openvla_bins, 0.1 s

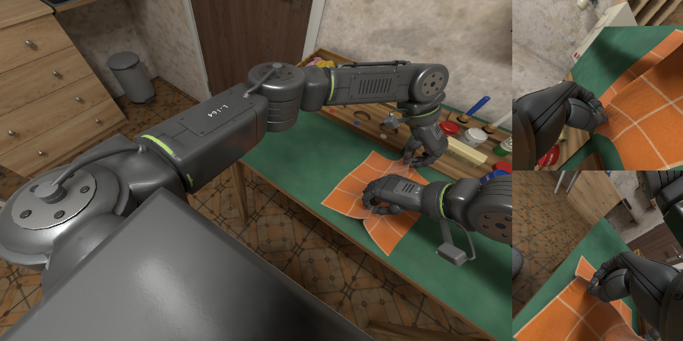R 256 79 448, 5 45 89, -72 -60 34, 0, tips 17 33 104, 18 45 103, 4 40 100, -10 50 102, -23 52 92. L 389 -23 514, 5 49 87, -72 -58 37, 0, tips 17 -34 104, 19 -47 104, 3 -40 101, -10 -51 102, -23 -54 92. Base. Head 34 57. Camera 1280, 0 -54 -84

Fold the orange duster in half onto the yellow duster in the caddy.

128 128 128 128 128 128 2 128 128 128 128 128 128 128 128 128 128 128 128 128 128 128 128 128 128 128 128 128 0 128 128 128 128 128 128 128 128 128 128 128 128 128 128 128 128 128 128 128 128
